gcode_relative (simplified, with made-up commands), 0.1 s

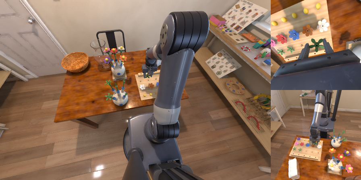R 476 -25 146, 0 -1 -100, -6 100 -1, 47. Base. Head -8 60. Camera 8 145 745, 50 -7 -86, -13 -99 0

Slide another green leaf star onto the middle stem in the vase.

G91 G1 X-9.2 Y17.0 Z12.8 A0.0 B0.0 C0.0 S39.0
